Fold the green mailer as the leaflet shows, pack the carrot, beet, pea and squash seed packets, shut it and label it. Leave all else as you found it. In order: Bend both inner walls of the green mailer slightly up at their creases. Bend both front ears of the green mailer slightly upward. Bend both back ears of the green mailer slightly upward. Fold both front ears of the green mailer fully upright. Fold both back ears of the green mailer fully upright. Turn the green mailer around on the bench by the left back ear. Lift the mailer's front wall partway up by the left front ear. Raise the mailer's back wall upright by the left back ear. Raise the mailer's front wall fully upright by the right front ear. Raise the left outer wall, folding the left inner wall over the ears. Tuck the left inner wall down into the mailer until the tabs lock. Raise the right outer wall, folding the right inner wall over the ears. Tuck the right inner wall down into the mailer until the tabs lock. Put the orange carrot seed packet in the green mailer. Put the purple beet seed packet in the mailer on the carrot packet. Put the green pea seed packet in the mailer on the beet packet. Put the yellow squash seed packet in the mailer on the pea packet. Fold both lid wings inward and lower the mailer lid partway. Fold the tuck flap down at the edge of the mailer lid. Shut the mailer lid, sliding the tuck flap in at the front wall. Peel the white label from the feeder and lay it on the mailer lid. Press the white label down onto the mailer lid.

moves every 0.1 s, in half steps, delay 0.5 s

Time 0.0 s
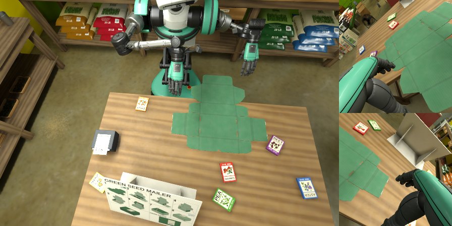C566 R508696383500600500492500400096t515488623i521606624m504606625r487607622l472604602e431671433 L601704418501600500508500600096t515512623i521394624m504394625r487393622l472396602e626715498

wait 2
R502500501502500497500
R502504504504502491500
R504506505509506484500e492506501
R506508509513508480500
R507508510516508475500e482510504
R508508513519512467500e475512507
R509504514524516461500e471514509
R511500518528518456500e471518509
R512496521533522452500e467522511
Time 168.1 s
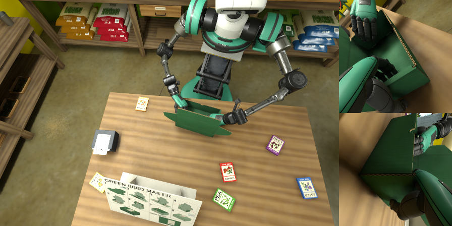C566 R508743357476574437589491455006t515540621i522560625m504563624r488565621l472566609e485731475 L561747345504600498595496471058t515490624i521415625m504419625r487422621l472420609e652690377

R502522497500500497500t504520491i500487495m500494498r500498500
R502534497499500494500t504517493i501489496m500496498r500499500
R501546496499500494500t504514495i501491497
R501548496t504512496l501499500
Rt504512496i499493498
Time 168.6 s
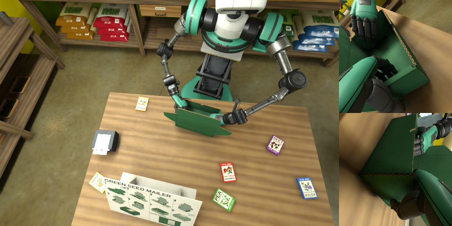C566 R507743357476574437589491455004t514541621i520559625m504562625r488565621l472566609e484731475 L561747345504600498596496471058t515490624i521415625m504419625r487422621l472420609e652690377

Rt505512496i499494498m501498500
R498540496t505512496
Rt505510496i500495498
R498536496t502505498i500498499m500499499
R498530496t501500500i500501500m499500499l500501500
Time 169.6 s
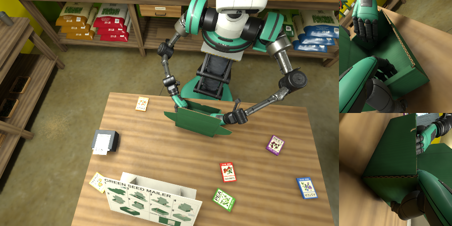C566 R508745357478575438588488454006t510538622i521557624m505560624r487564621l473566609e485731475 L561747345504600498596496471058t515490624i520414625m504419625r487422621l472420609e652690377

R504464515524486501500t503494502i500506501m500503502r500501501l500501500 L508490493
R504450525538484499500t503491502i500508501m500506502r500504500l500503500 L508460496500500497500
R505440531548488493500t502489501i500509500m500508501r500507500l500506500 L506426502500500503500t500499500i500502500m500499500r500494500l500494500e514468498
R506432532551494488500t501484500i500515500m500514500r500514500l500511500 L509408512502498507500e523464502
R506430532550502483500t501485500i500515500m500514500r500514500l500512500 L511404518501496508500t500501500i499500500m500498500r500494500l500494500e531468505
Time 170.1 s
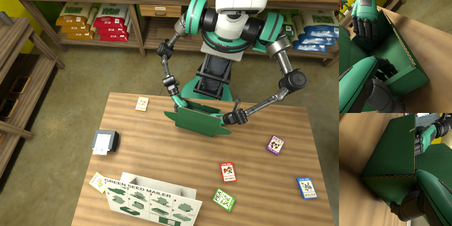C566 R508744357478575437588488455012t511535622i521560624m504564623r487568621l473569609e485731475 L561747345504600498596496471058t515490624i521414625m504419625r487422621l472420609e652690377

R507434528546506482500r500508500l500506500 L518416526502494507500t500502500i500499500m500497500r500496500l500497500e537472510
R506446522539504484500t500495500r500502500 L525438531503492502500t500503500
R502464514526502492500l500502500 L519462521
R501488506512502497500l500502500 L508486509i500499500
hold
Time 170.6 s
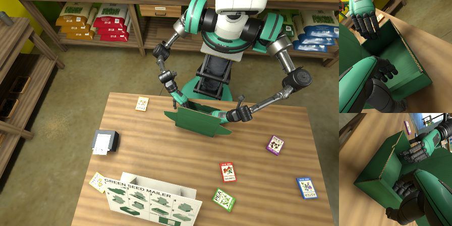C566 R509731364487592464593498462043t515519624i521575625m504577626r487579622l473580609e479721462 L562734345503600499596497471057t515489624i521416625m504418625r487418621l472415609e655685377

R500502500
hold
hold
L500500503
R499500502 L502500504
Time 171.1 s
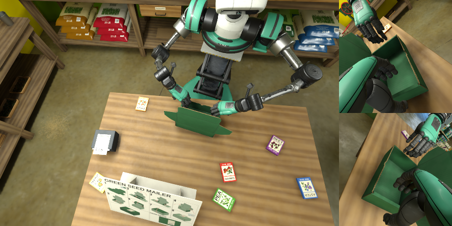C566 R511720370497600492591500459062t515509624i521585625m504586626r487586622l472588609e479713452 L567719351500600500597500475062t515492624i521415625m504415625r487414621l472412609e663680380

R499500504 L502500504
R500500503 L503500502
L502500501
hold
hold
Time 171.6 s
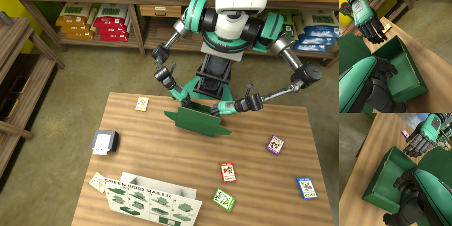C566 R511720370497600492591500459062t515508624i521585625m504586626r487586622l472588609e479713452 L567719351500600500597500475062t515492624i521415625m504415625r487414621l472412609e663680379

Lt500501501i500498501m500499501
Lt500506501i501492501m500495501r500509499l501503501
Lt500513501i502487501m501488501r501528487l503524499
Lt500517499i502487500m502483500r502543464l507545482
Lt500514498i502488498m502484500r503535451l506545458
Lm501490499r501517460l501524456
Ll501505471
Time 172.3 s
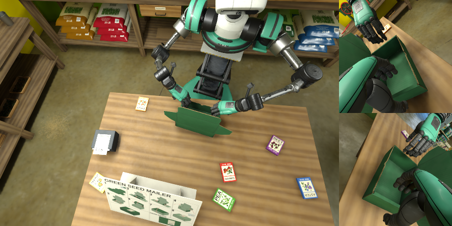C566 R511720371497600492591500459062t515508624i521585625m504586626r487586622l472588609e479713452 L567719352500600500597500475064t515493625i521413626m504414625r487414621l472412609e663680380

Lr500500493l501497489
Ll501499495
Rt500499500i500502500 Lr501500498
Rt500493501i501508501m501504500r500490498l500497501
Rt500486501i502511501m502511501r501471487l503478499 Ll500500499
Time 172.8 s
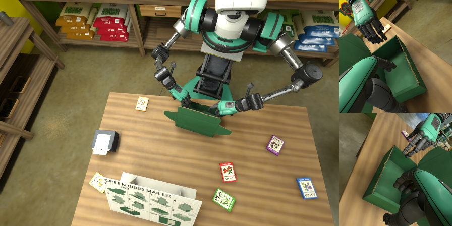C566 R511720371497600492591500459062t515508624i521585625m504586626r487586622l472588609e479713452 L567719352500600500597500475096t515512623i524395624m506394625r489460569l478462565e663680380

Rt500482499i503516499m502517500r502457464l507455482
Rt501486498i502510499m502516500r502465451l506454458
Ri501508498r501483459l501474453
Rm501505499
Ri500502499r501500494l501503489
Rr501500498l500501497
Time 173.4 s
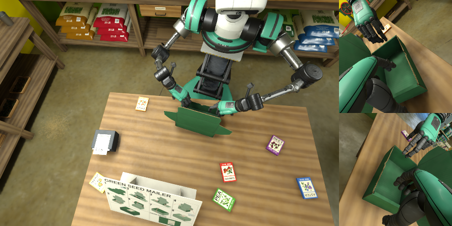C566 R511720371497600492591500459075t515501625i522593626m504590626r488574619l473582610e479713452 L567719352500600500597500475096t515512623i524394624m506394625r490460566l479461560e663680380

Rl501501499
hold
hold
hold
hold
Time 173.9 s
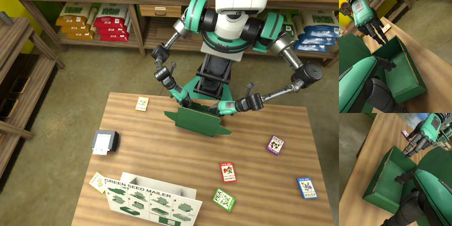C566 R511720371497600492591500459096t516488623i523602625m507606625r490540567l478539561e479713452 L567719352500600500597500475096t515512623i524394624m506394625r490460566l478461560e663680380

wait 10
R472498507497496500500t499508501i500499500m500496500 L528500486500470500500t500492501i500503501m500503500
R443498513494494501500i500497500m500495500 L559500471500442500500i500505501m500505500
R421500516493492502500i500498500m500495500 L573498465500430500500t500494501m500505500
R410500518493490502500m500495500 L572498466500430500500i500505500m500505500
R404500519493488502500i501504498m500496500 L569500464500430500500t500497501i500501500m500501500
R401500519492490504500i501504498 L568502466500430500500t500492501i500502501m500503500r500500498l501500498
R401500519492490504500i501503498 L569500467498430499500t500501500i500501500r499500500l501500500
R403500520492490504500i500498499 L571500465498430499500t500503500i500501500
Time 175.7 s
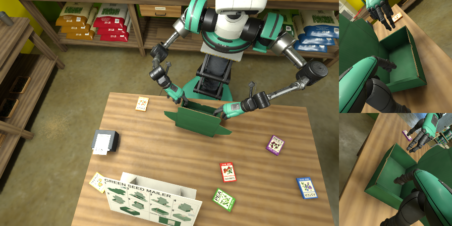C566 R503720372497599489592499462090t515495624i523597627m507603625r490540566l479539560e477713454 L575719348500600500600500502092t515505624i524399626m506397625r490460566l478461560e670679383

R403500520492490504500i500503498 L571500465500430500500r500500501
R401502519492490504500i500500499 L569500464500430500500
R404508519492490504500i501507497 L569500464501430498500e514490515
R410518518493490502500i501506497 L569500464501430498500
R429530515495492504500 L569500464500430500500
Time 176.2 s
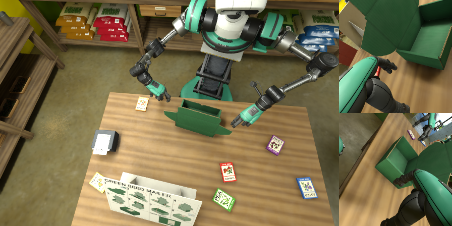C566 R477720376495598482596499471086t515496624i523594628m506598625r490540566l479539560e471709461 L593720338500600500579500562084t515501625i524402626m506402625r490460565l479461559e685677394

R454540508496494502500i500501498 L569502467500430500500
R479528505i500502499 L571502465500428500500
R494510501 L569500464501428498500
R500500500i500502500 L569500464501430498500
L569502464501430498500
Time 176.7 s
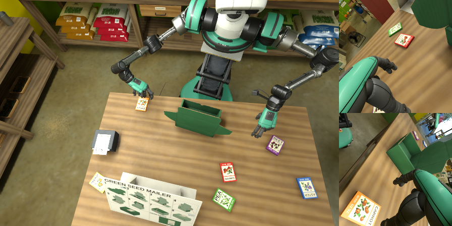C566 R452723381495597474598499480086t515496624i524595627m506598625r490540566l479539560e467702463 L612720329500600500526500597088t515505625i524402626m506402625r490460566l479461560e690675400

L568508466500430497500e479498477
L567516467500432497500
L557532470500440500500
L545544476500454500500
L527532487501474498500
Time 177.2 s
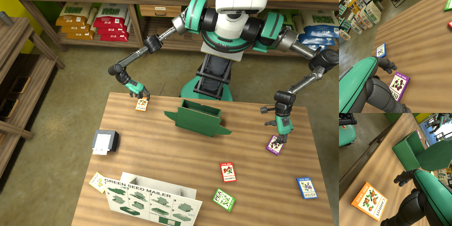C566 R448728382495596473598500482087t515496624i524598625m506598625r490540566l479539560e467702463 L631720320499600500462500593088t515505625i524402626m506402625r490460566l479461560e688676398

hold
hold
hold
hold
hold
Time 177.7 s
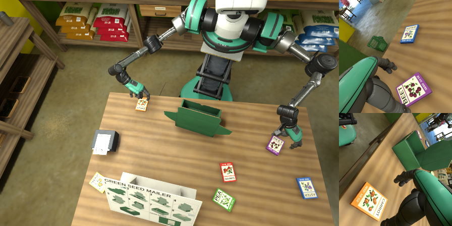C566 R448728381495596473598500482088t515496624i524598625m506598625r490540566l479539560e467702463 L646727312500600500421500561088t515505625i524402626m506402625r490460566l479461560e683677392

hold
L498498499
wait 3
R500522500 L503522500
R500546500 L504546498
R500564497 L504564495500498500500
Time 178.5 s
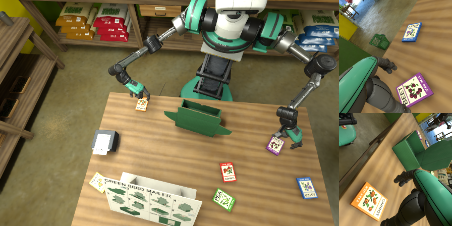C566 R448728381495596473598500482088t515496624i524598625m506598625r490540566l479539560e467702463 L646728312500600500420500560088t515505625i524402626m506402625r490460566l479461560e682678392

R500568497 L505566494
R498562499 L505558496
R500550500 L503548500
R502538501 L500538500
R502532501t500505500i500498500m500497500 L500532500t500499500i500502500m500503500e495502496
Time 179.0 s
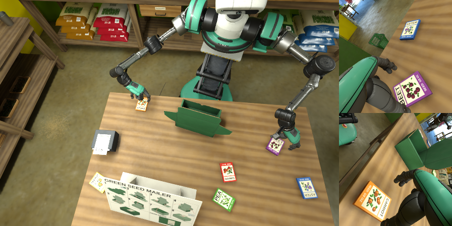C566 R448734381495596473598500482088t515496624i524598625m506598625r490540566l479539560e467704463 L646734311500600500420500560088t515505625i524402626m506402625r490460566l479461560e682679392

R500518500t500510500i500492500m500491500 L500518500t500494500i500507500m500509500
Rt500514500i500488500m500488500 Lt500490500i500511500m501513501
R498508499t500513500i500487500m500488500 L500508500t500490500i500510500
Rt500506500i501486500m500494500 Lt500490500i500510500m500512501
Rt500502500i501497501m500499500 L499510502t500490500i500504500m500511500
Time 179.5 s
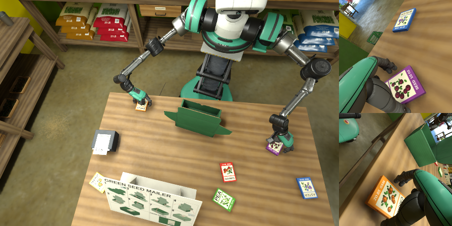C566 R448748381495596473598500482087t515496624i524598625m506598625r490540566l479539560e470708463 L647748311500600500420500560088t515505625i524402626m506402625r490460566l479461560e680683391

Rt500507500i501497501m500497500r500500499l500500499 Lt500493500i500499500m500505500
Rt500511500i500496501m500495499r500500497l500500497 Lt500502500m500505500
Rt500513500i500494501m500493499 Lt500498500i500501500m500501500l500500499
Ri501493501m500492499r500500497 Lt501494501i500505500m500504500r500500498l500500498
Ri501492501m500491500r500500497l501500497 Lt501488500i500507500m500506500r500500497l500500497
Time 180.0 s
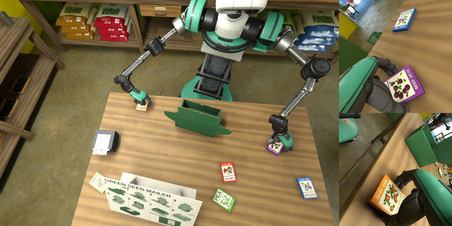C566 R449749381496596472598499482068t515507624i523592624m506588625r490540566l479539560e470709463 L647748310500600499420501560069t515497625i524415626m506411625r490460566l479461560e679683390

Rm500490499
Rr500500497 Lr500500497l501500497
Rr500500497l500500498 Lm500506500r500500497
Lt501489500i499507500m500507500l501499498
Rr500501497l500500498 Lr500500497l500500498
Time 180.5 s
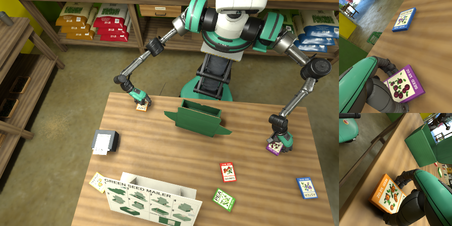C566 R448749381496596472598498482066t515510624i523592625m506590625r490540563l479539557e470709463 L647748310500600499420500560067t515496625i524414626m506414625r490460565l479461559e679683390

hold
Lr500499497l500500498
Rr499501499l500501499
hold
R496506499 L499508502t500488500r499499499l500499498
R496498499t499510499r500501499l500501499 L499500502
R498484499 L500486500
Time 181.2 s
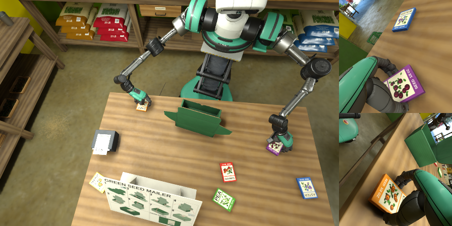C566 R448749381496596472598498482066t515510625i523592625m506590625r491540558l479540553e470709463 L647748310500600499420501560066t515495625i524415626m506414625r490460559l479461554e680683390

R498456499 L500456500r500499499l500499499
R500426500t500512499i500497500r500502499 L500426500
R500406503 L500410503
R502402501 L500404500
R500412500 L500412500
R500430500e488470493 L500430500
R500460500e490480500 L500460500e498486499
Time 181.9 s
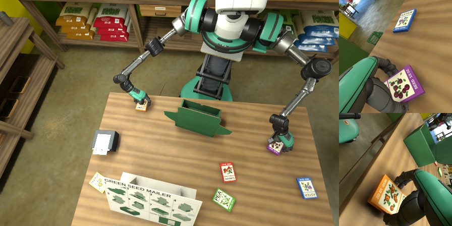C566 R448743381495596473598500482065t514509624i524589626m507588625r490542556l478541551e469706463 L647742310500600500420500560065t515495625i524415626m507415626r490458557l478459551e681681391

R499484502
R500498500
hold
L500500500
hold
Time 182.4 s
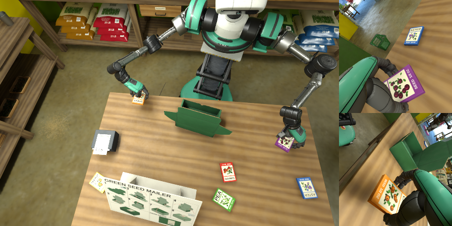C566 R448722381495596473598500482065t515509624i524589626m507589625r490543556l478541551e466700461 L647722311500600500420500560065t515495625i524415626m507415626r490458556l478458551e682677391

R518500496500502500500
R551500485t501512499
R577502477500504500500
R591502471500504500500
R600502469500504500500
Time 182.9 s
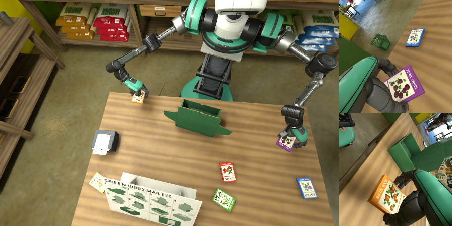C566 R448720381495596473598500482065t515509624i524589626m507589625r490543556l478541551e466699461 L647720311500600500420500560065t515495625i524415626m507415626r490458556l478458551e681676391

R603502469500504500500
R603502469500504500500
R603502469498504499500
R603502469498504499500
R603502469498504499500
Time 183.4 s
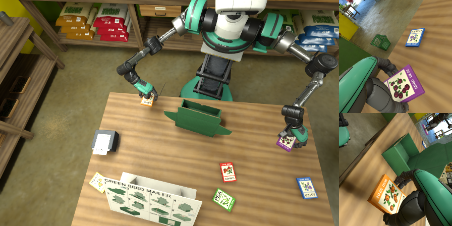C566 R465720376494596473598500479065t515509624i524589626m507589625r490543556l478541551e468704462 L647720311500600500420500560065t515495625i524415626m507415626r490458556l478458551e681676391

R604502467500504500500
R604502467500504500500
R603500469498504499500
R603502469498504499500
R603502469500504500500
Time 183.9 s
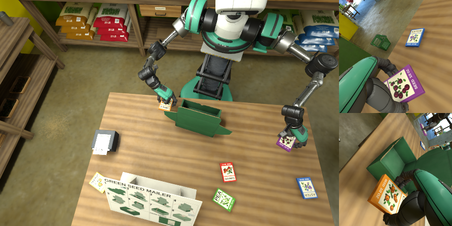C566 R492721367493596473597500475065t515509624i524589626m507589625r490543556l478541551e473711457 L647720311500600500420500560065t515495625i524415626m507415626r490458556l478458551e681676391

R603502469500504500500
R586520472498504499500
R553550475
R523576479
R504586485
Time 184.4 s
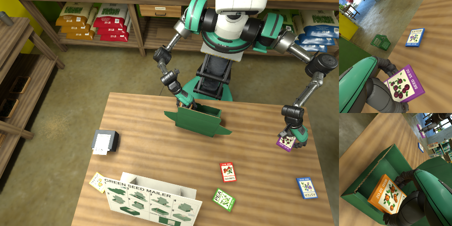C566 R522722358491596474596501471065t515509624i524589626m507589625r490543556l478541551e484714445 L647720311500600500420500560065t515495625i524415626m507415626r490458556l478458551e681676391

R497580488500500500500
R496562492
R498546496
R500534500
R499522502
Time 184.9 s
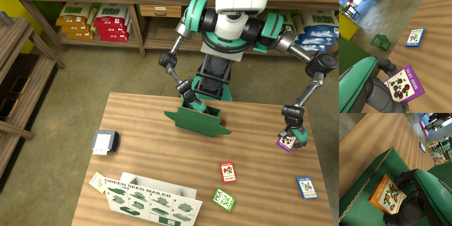C566 R535733352491596474595500469065t515509624i524589626m507589625r490543556l478541551e491717442 L647720311500600500420500560065t515495625i524415626m507415626r490458556l478458551e681676391

R499510502t501512500i499498500m500492500
hold
hold
hold
hold
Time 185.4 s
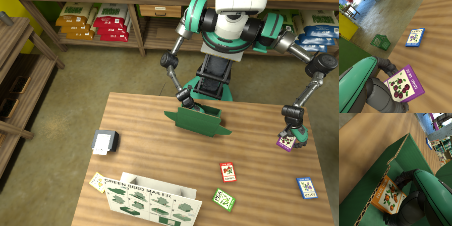C566 R535747351492596474595500469065t515509624i523590625m507589625r490543556l478541551e493722445 L647720311500600500420500560065t515495625i524415626m507415626r490458556l478458551e681676391

hold
R500500500500500500500
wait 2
Rt499511499i500496500m500491499
R500498500500500500500
hold
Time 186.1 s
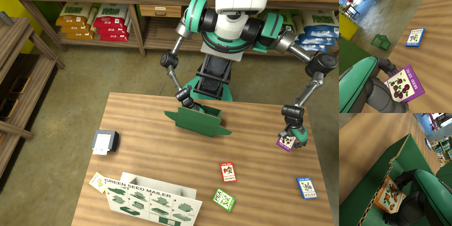C566 R535747351492596473595499469065t516510625i522591625m507589626r490543556l478541551e493722445 L647720311500600500420500560065t515495625i524415626m507415626r490458556l478458551e681676391

hold
hold
Rt499509499i500498500m500493499 L474500518500520500500
Rt500504500i500499500m500497500 L447500535500542500500
Rt500499500i500501500m500501500 L429498549500558500500
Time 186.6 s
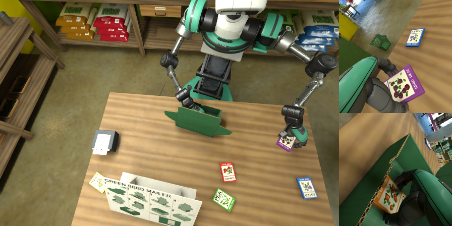C566 R535747351493596473595498469065t516509624i523590625m507589626r490543556l478541551e493722445 L647720311500600500420500560065t515495625i524415626m507415626r490458556l478458551e681676391

L422498554500564500500
R499502502502500501500t500499500i500502500m500502500 L417500558499566502500
R499500502500500503500t500498500i500503500m500502500 L416502557502566501500
R499488502500500503500t500494500i500506500m500505500r500499501l500500501 L416500557502568501500
R499472502t500493500m500505500r500498504l500500503 L417500555502568501500t501488500i500506500m499506499r500499499
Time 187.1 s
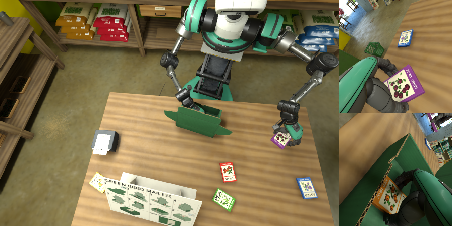C566 R535747350493596473595499469066t515508624i523590625m507589626r490543556l478541551e493722445 L640720315500600500433500574065t515495625i524415626m507415626r490458556l478458551e683676393

R500450500i500501500m500502500l500499503 L415500554502568501500
R500434500i501498500r500498506l501498506 L415500551502566501500e498494496
R500414500r500499504l500499503 L413500547500566503500
R496404505500502500500t500496500i500502500m500502500r500500504l500500503 L411498543500568503500
R479408522504512498500t500495500i500505500m500504500r500500503l500500502 L408500537502568501500
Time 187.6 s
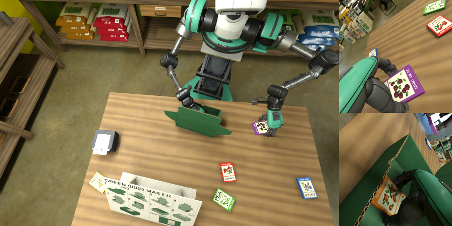C566 R535746351491596474595500469075t515504624i523595625m507594626r490543556l478541551e493722445 L618720330501600500488501599065t515495625i524415626m507415626r490458556l478458551e688676398

R456428542506522495500t500495500i500504500 L406500533500568500500
R437448558509530492500r500500502 L404500529499566502500
R429464569512536491500l501500501 L402500525500566503500e447502458
R426470572512538491500r500500501 L403500520502566501500
R426472572512538491500l500499501 L402500517500566500500
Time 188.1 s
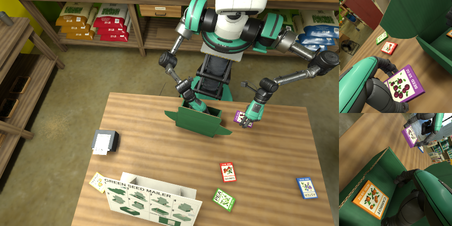C566 R534725352491596474595500468083t515498624i524596625m507596626r490541563l478540557e491716440 L595721342500600500548500588065t515495625i524415626m506415626r490457556l478458551e686676396

R426474572513538490500 L401502516499566502500
R425472571513538490500 L400500518499568502500
R424472573513538492500 L400500518500568500500
R425472571513536492500 L402502517500566500500e388510469
R432474564512532491500 L414520511499558502500e397514481
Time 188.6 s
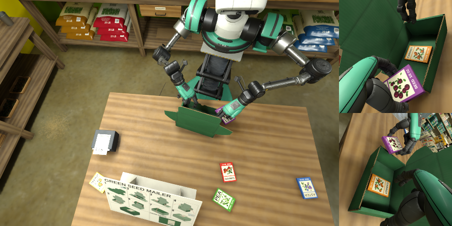C566 R515712370493599486579497438090t515494624i524599625m507598626r490541566l479539559e478715454 L567721349501600500592499539065t515495625i524415626m506415626r490457556l478458551e669678383

R446480552510528493500 L430540503499546502500
R469488532e483486532 L459566495499526502500
R490496510503506500500 L484580488499510502500
L498574486
L499556492
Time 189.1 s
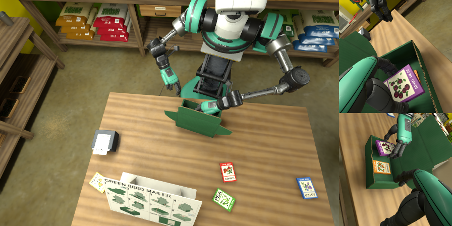C566 R497706387497600496556498417090t515494624i524599625m507598626r490541566l478539560e471713467 L543722353501600500599499485065t515495625i524415626m506415626r490457556l478458551e647681375

L500540497
L500530500
L500516500t499488500
hold
hold
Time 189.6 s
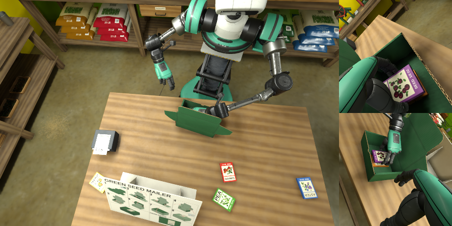C566 R492704393500600500548500412090t515494624i524599625m507598626r490541566l478539560e467711474 L535739351500600500595500469065t515495625i524415626m506415626r490457556l478458551e633689374

hold
hold
Lt500494500i500503500m500503499
Lt501500500i500500501m500501500
Lt500501500i500499500m500499500
Lt500501500i500498500m500498500
